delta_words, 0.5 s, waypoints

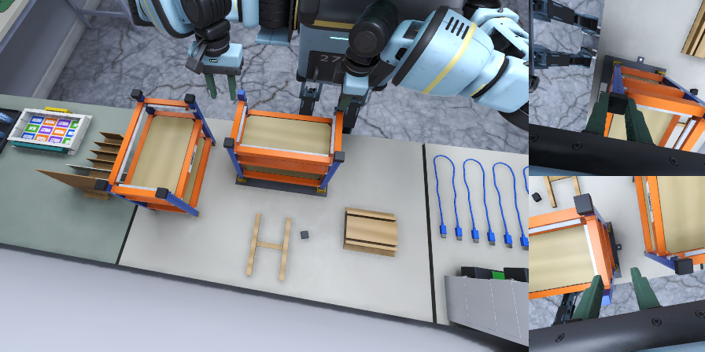R -130 504 410, -4 98 -20, -99 -2 12, 39. L 185 543 406, 0 100 0, -16 0 -99, 23. Base. Camera 834, -4 94 34, 100 5 0

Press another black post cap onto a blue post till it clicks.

R right 0 L down 16 tipaway 0 close 23 B500500500
